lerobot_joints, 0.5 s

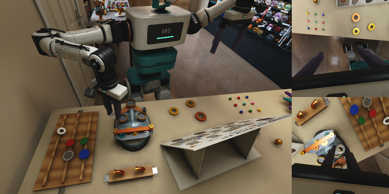R joints 104 71 -96 110 97 -96 91, 411 -355 143, 0 0 -100, -79 -61 1, 35. L joints 153 53 -119 115 -48 97 -124, 330 241 313, 0 0 -100, 0 -100 0, 128. Torso joints 381. Base. Camera 791 -383 610, -65 29 -70, 38 93 4
{"right_j1.pos": 103.7, "right_j2.pos": 70.8, "right_j3.pos": -95.6, "right_j4.pos": 109.7, "right_j5.pos": 96.7, "right_j6.pos": -95.6, "right_j7.pos": 91.5, "right_grip.pos": 27, "left_j1.pos": 152.9, "left_j2.pos": 52.5, "left_j3.pos": -119.0, "left_j4.pos": 115.2, "left_j5.pos": -48.4, "left_j6.pos": 97.3, "left_j7.pos": -124.2, "left_grip.pos": 100, "t1.pos": 380.6, "forward.pos": 0.0, "left.pos": 0.0, "turn_left.pos": 0.0}

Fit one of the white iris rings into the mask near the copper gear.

{"right_j1.pos": 104.5, "right_j2.pos": 60.2, "right_j3.pos": -97.4, "right_j4.pos": 112.3, "right_j5.pos": 98.6, "right_j6.pos": -92.2, "right_j7.pos": 89.3, "right_grip.pos": 23, "left_j1.pos": 152.9, "left_j2.pos": 52.6, "left_j3.pos": -119.0, "left_j4.pos": 115.2, "left_j5.pos": -48.4, "left_j6.pos": 97.3, "left_j7.pos": -124.2, "left_grip.pos": 100, "t1.pos": 380.5, "forward.pos": -0.1, "left.pos": -0.1, "turn_left.pos": 0.0}
